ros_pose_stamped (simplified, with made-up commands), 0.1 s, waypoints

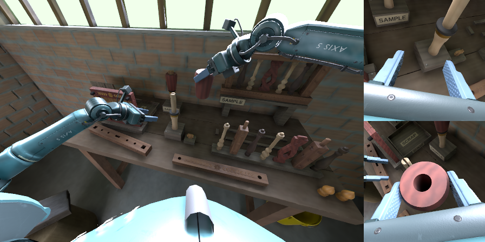R 561 -33 362, 47 57 -67, 76 -64 -2, 71. L 530 195 182, 62 -52 -59, -64 -77 1, 65. Base. Camera 113 8 538, 74 7 -67, 9 -100 0
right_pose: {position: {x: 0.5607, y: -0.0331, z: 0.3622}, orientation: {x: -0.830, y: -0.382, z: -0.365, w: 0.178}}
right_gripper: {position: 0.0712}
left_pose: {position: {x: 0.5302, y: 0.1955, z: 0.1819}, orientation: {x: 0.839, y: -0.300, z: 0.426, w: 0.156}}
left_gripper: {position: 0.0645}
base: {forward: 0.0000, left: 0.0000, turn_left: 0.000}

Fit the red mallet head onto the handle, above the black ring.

right_pose: {position: {x: 0.5583, y: -0.0281, z: 0.3640}, orientation: {x: -0.828, y: -0.386, z: -0.366, w: 0.180}}
right_gripper: {position: 0.0618}
left_pose: {position: {x: 0.5302, y: 0.1947, z: 0.1819}, orientation: {x: 0.839, y: -0.300, z: 0.426, w: 0.156}}
base: {forward: 0.0004, left: -0.0003, turn_left: 0.001}
